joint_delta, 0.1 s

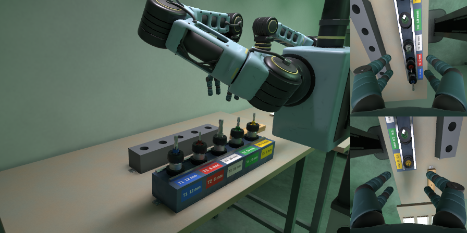R joints 101 53 -74 129 111 -105 87, 331 -155 301, 0 0 -100, 99 -12 0, 70, tips 18 -43 131, 19 43 131, -19 42 130, -19 -42 131. L joints 120 33 -93 120 -62 89 -101, 330 60 300, 0 0 -100, -99 13 0, 70, tips 19 43 131, 19 -43 131, -19 -43 131, -19 43 131. Torso joints 704. Base. Camera -200 747 490, 71 -63 -31, -66 -75 2

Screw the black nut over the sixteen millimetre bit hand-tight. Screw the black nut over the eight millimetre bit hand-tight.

done
